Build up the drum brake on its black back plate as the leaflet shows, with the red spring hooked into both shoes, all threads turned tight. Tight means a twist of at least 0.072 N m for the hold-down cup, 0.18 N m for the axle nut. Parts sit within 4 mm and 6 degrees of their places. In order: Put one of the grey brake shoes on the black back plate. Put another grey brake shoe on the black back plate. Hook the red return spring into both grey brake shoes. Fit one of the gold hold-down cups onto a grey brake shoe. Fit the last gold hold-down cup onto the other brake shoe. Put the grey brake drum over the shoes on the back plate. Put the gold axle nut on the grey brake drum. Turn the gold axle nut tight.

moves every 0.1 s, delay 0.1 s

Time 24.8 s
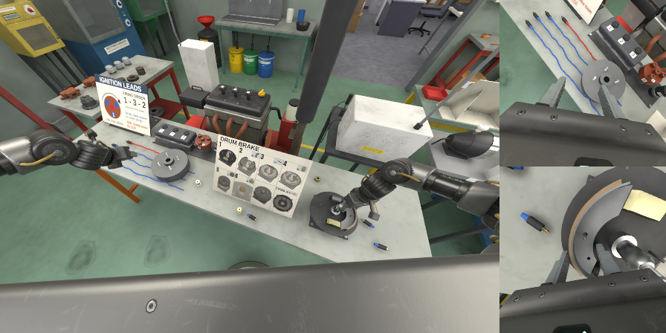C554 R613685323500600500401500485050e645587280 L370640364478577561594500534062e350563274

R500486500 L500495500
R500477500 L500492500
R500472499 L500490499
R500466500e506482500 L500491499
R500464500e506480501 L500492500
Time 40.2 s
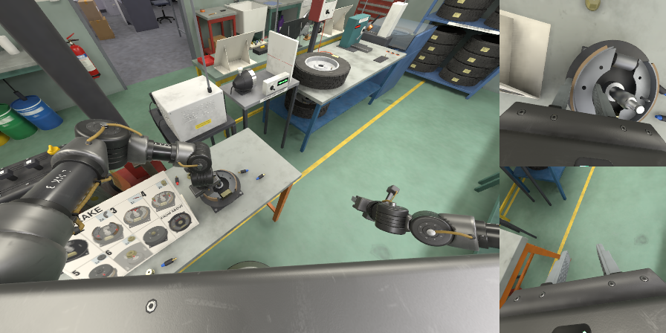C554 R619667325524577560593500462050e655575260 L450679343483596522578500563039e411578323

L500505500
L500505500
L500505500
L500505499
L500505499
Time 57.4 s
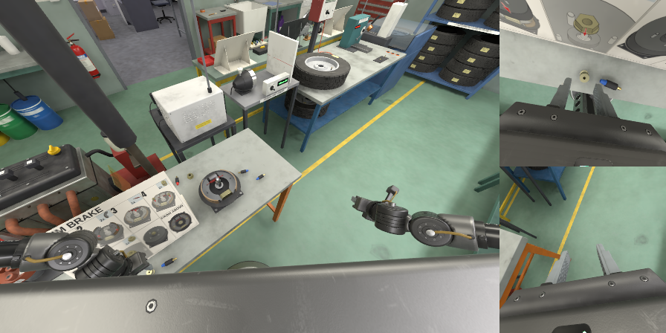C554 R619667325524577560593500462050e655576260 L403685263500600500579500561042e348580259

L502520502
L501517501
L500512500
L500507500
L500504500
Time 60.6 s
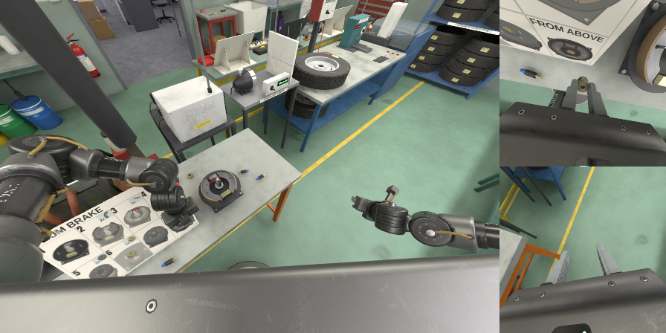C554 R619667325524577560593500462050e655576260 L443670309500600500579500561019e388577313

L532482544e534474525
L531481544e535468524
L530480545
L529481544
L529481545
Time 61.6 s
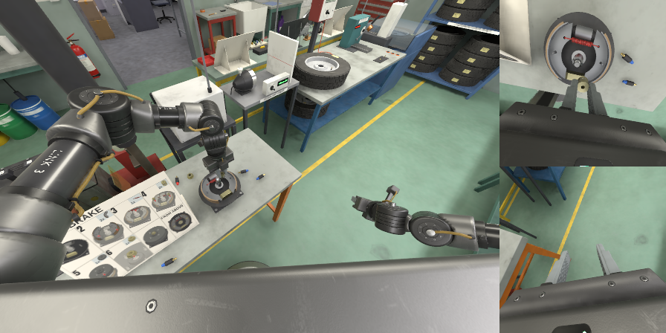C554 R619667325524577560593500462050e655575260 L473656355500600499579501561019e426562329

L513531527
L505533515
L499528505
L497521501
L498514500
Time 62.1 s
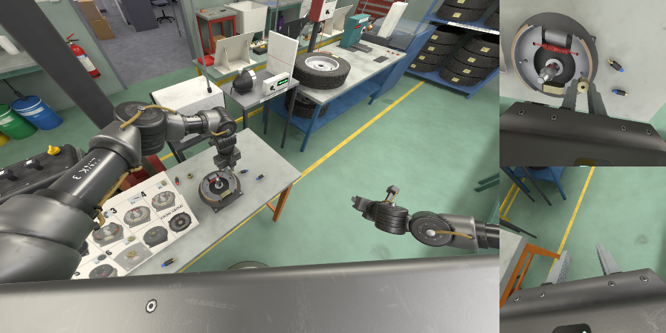C554 R619667325524577560593500462050e655575260 L477669363500600500579500561019e437570328

L499508500
hold
hold
hold
L499501499
L499502498
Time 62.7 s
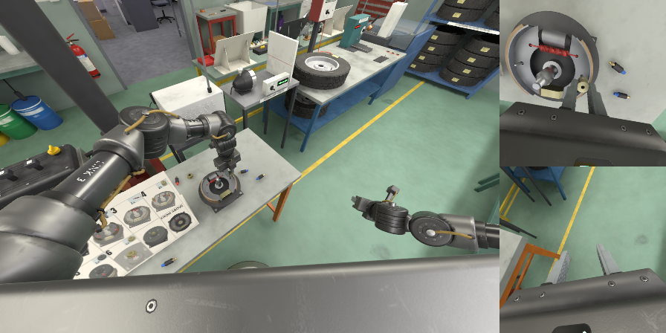C554 R619667325524577560593500462050e655575260 L477672363500600500579500561019e437573327

L500504498
L500505499
L500505499
L500505500
L500505500
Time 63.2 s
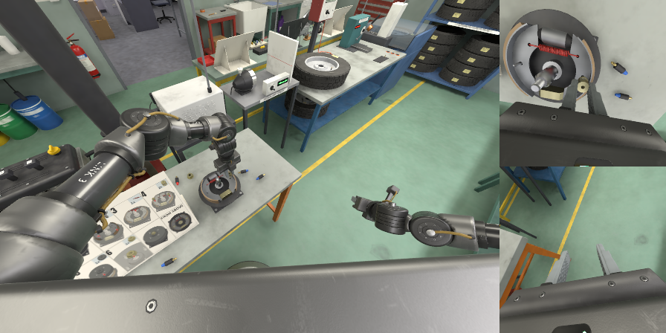C554 R619667325524577560593500462050e655575260 L477674363500600500579500561019e438574327

L500505500
L500505500
L500505500
L499506499
L499506499
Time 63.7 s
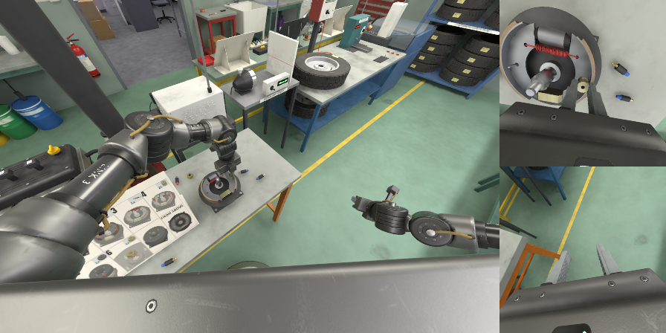C554 R619667325524577560593500462050e655575260 L477676363500600500579500561019e439576327

L500505500
L500505500
L500504500
L500503499
hold
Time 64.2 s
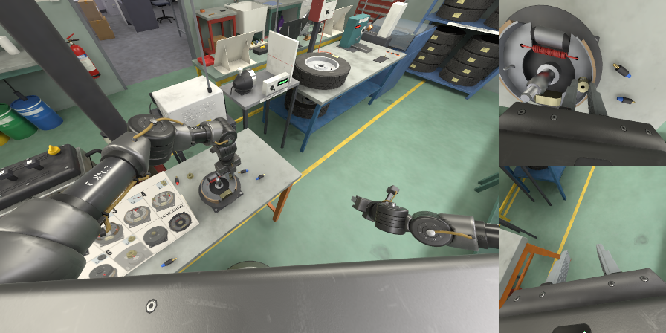C554 R619667325524576560593500462050e655575260 L477678363500600500579500561019e440578326

L500500500
hold
hold
hold
hold
hold
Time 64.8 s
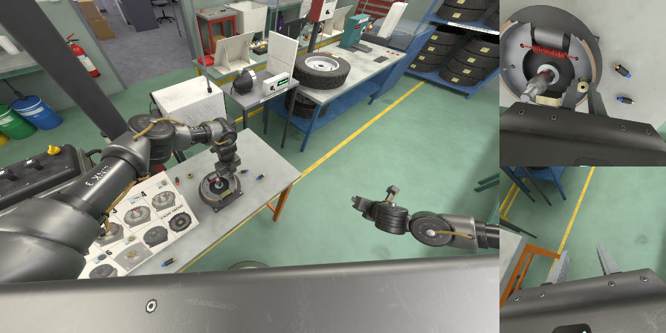C554 R619667325524577560593500462050e655575260 L477678363500600500579500561019e439577326

L500500499500503500500
L500500499500518500500
L500500499500534500500
L501500499500543500500
L501500499500544500500
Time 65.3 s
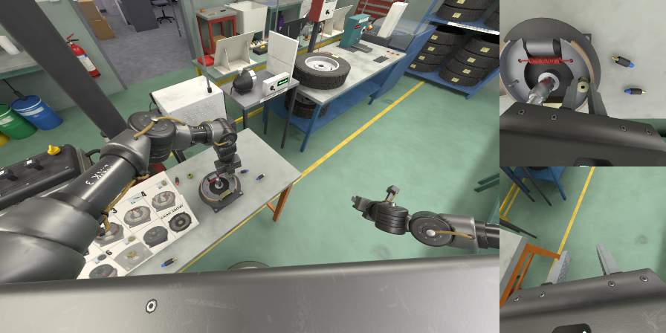C554 R619667325524576560593500462050e655575260 L477678363500600500596500527019e440575327

L501500499500545500500
L501500499500545500500
L501500499499545500500e504493500
L501500499499544500500e502499500
L502500499500539500500
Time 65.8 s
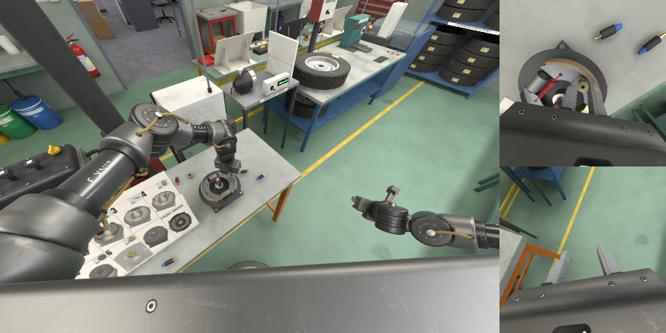C554 R619667325524577560593500462050e655575260 L476679363500600500587500452019e442571327

L502499499500533500500e501499500
L502499499500526500500
L502499499500520499500e500500501
L502499499500518500500e500503500
L502499499500518500500
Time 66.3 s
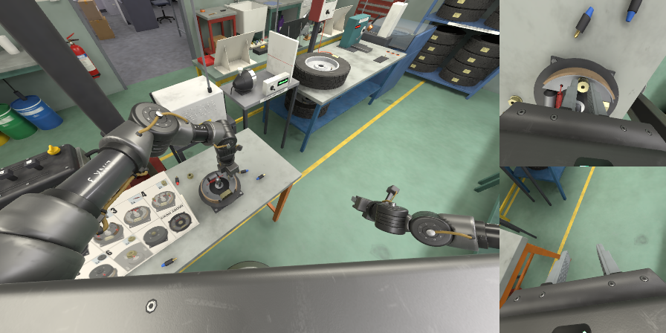C554 R619667325524577560593500462050e655575260 L476679363500600500560500420019e442571327

L502499499500517499500
L502499499500517499500
L502499498499517500500e500502499
L500500500500498500500e500501500
hold
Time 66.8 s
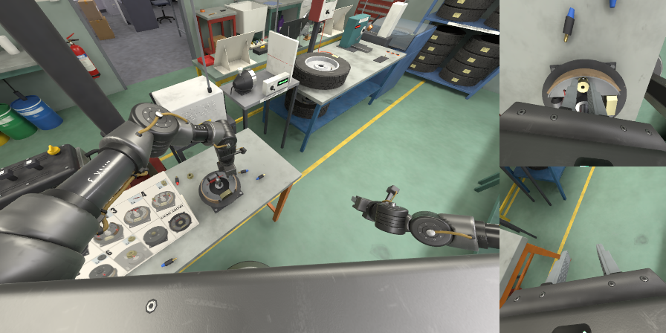C554 R619667325524577560593500462050e655575260 L476679363500600500539500408019e442571327

hold
hold
L500500499500498500500
L500500499500499500500
L500500499500502500500
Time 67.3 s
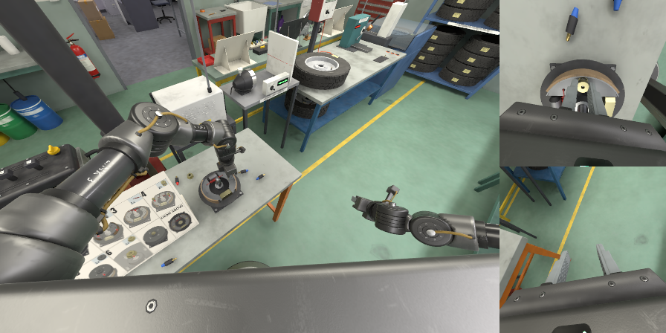C554 R619667325524577560593500462050e655575260 L476679363500600500543500410019e442571327

L500500499500506500500
L500500499500510500500e499502500
L500500499500511500513
hold
L500499500
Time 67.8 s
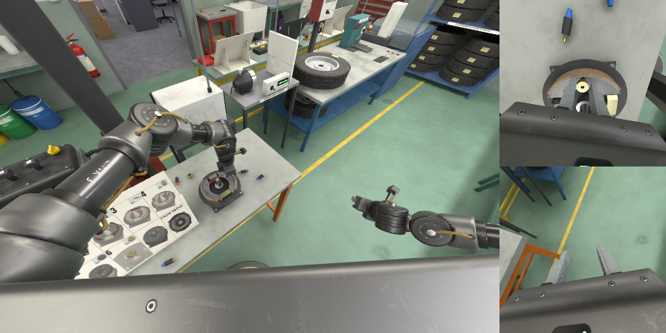C554 R619667325524577560593500462050e655575260 L476679363500600500533500405032e441571328

L500499500500501500500
L500498501
L500492500
L500483500
L500471500
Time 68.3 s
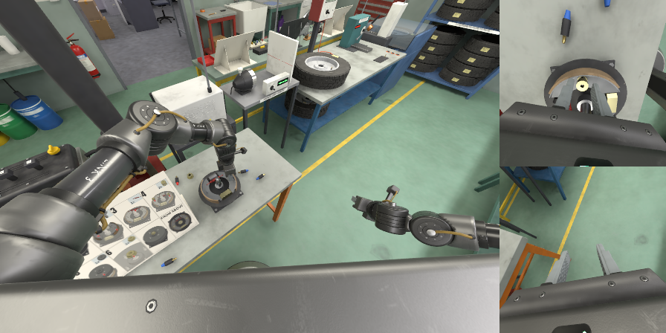C554 R619667325524577560593500462050e655575260 L476675363500600501532501405032e440568328

L499463500
L500454500
L500451499
L500458500
L499469500
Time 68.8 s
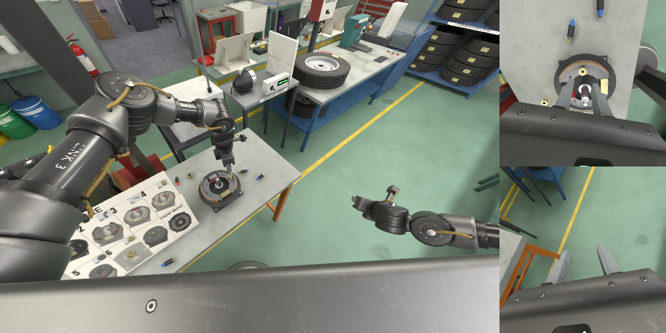C554 R619667325524576560593500462050e655575260 L476654363500600501532501405032e435552330

L499481500
L500489500
hold
hold
hold
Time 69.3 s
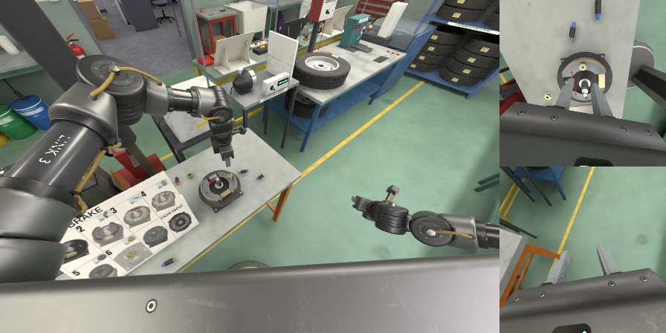C554 R619667325524577560593500462050e655575260 L476648363500600500532500405032e434548329

B500500501
B500500509
B500500525
R498500501 L498500500 B500500542
L496500500 B500500555
B500500563
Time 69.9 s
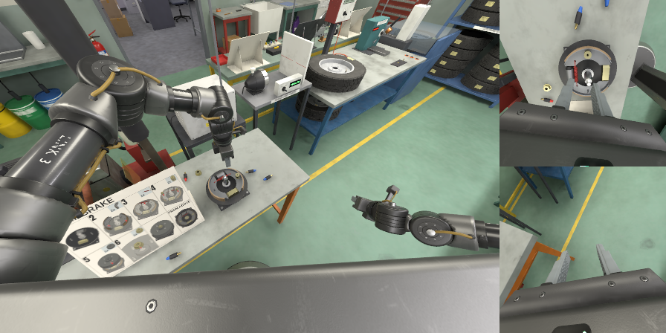C554 R618667325524577560593500462050e655576260 L476648363500600500532501405032e433548329

R498499501 B500500567
B500500564
B500500557
B500500544
R501500499 B500500530
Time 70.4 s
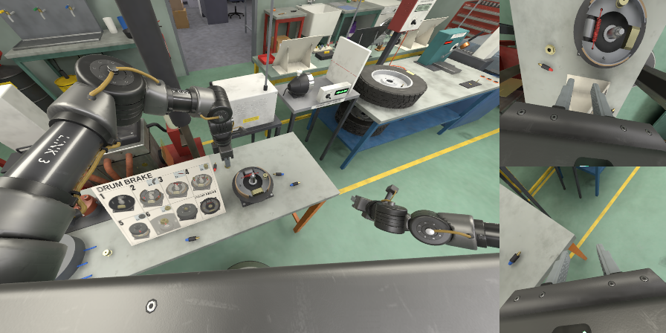C554 R618667325524577560593500462050e655576260 L476648363500600500532500405032e434548329

R501500498 B500500512
R502500498 L502500500
hold
hold
hold
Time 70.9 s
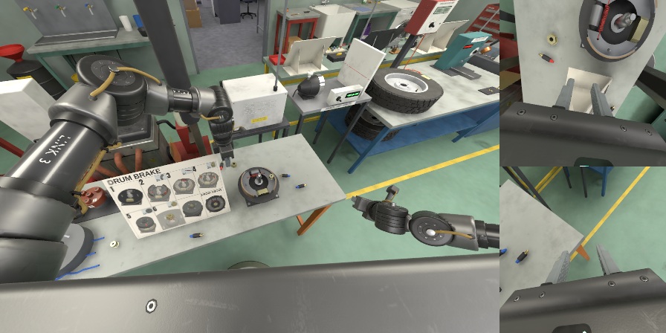C554 R618667325524577560593500462050e655575260 L476648363500600500532500405032e434548330

R499499500 L499500500
hold
hold
hold
L500489500502497500510
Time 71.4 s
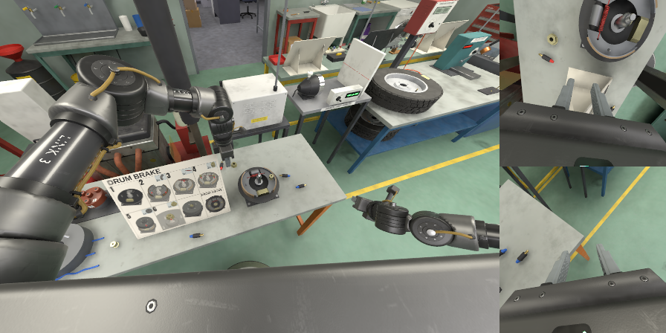C554 R619667325524577560593500462050e655575260 L476648363500600500532500405032e434548329

L499476501504493501500
L498461500506488501500
L496452496508485500500
L491453486509483500500
L485462476509483500500
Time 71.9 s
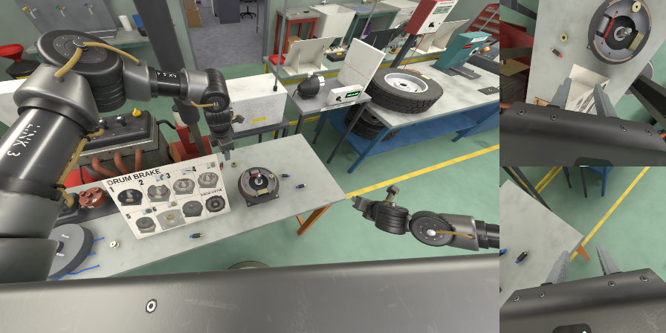C554 R619667325524577560593500462050e655575260 L475630361498599512550511414042e427535327

L480487467509483499500
L477511462509483499500
L477530461509483498500
L478536465509483498500e490523502
L479538466508483497500e495525503
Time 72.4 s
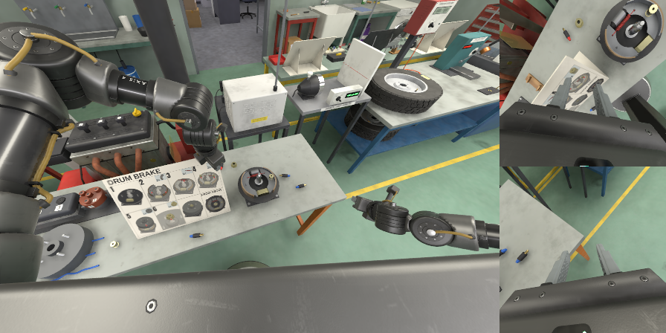C554 R619667325524577560593500462050e656575260 L465633345495597526571521433042e416536326

L478537466506483496500e493529502
L475536465501483495500
L471535464495484494500
L468533465492484494500
L465532465491483494500
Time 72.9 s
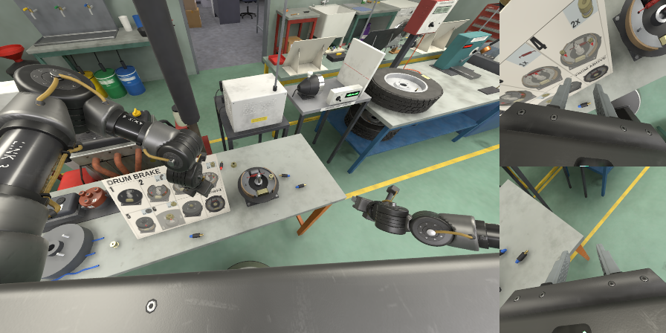C554 R619667325524577560593500462050e655575260 L451653326495597525590515460042e405553325

L463529467492483495500
L461526467492483495500
L459523468492483496500
L457522470491483496500e449512466
L455520471491483497500e450512461
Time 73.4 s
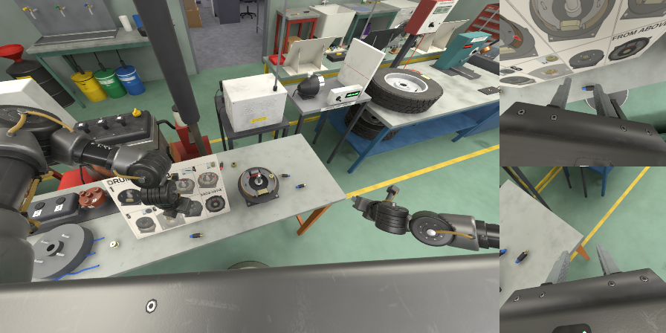C554 R619667325524577560593500462050e655575260 L433665312497599511599504484042e385563315

L454519471491484497500e448516452
L453516473494488498500
L451515475497493499500
L451513476
L451513476
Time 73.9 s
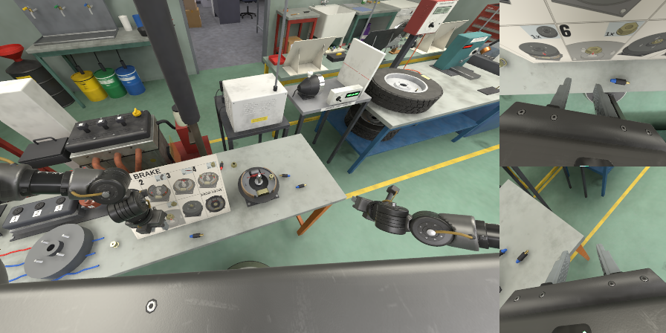C554 R619667325524576560593500462050e656575260 L407674297500600500600500505042e358569287

L450513478500500500500e469500443
L450513478e474499444
L449512480
L448512482
L447511487
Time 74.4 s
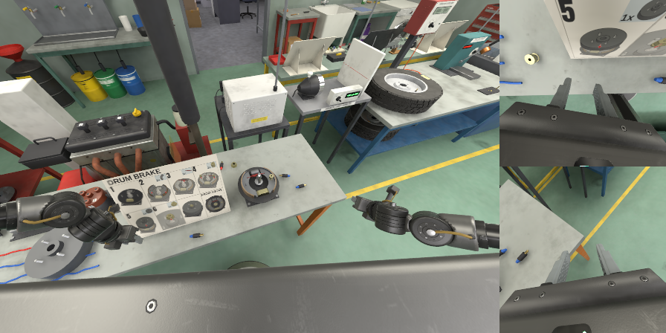C554 R619667325524576560593500462050e656575260 L382681287500600500600500505042e345568261

L448510492
L454508498
L463505504
L475502508
L483501509
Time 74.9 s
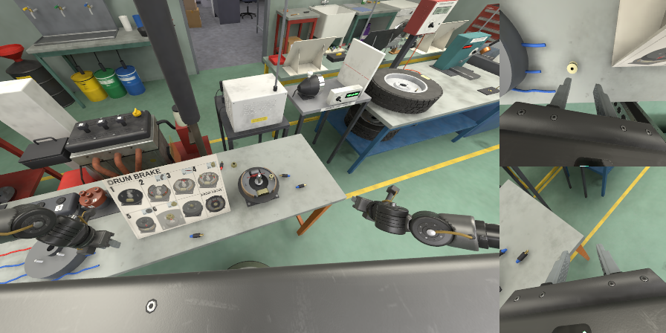C554 R619667325524576560593500462050e656575260 L362684286500600500600500505042e343566252

L490500507
L495500504
L498500502
L499500501
hold
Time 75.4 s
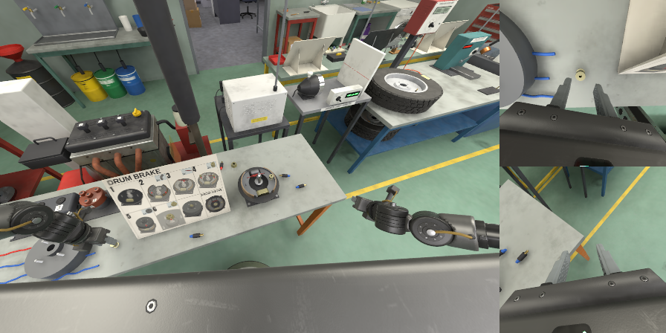C554 R619667325524577560593500462050e655575260 L358684288500600500600500505042e343566253

hold
L499506500
L498513500
L497519500
L497520501
L498517500e504507512
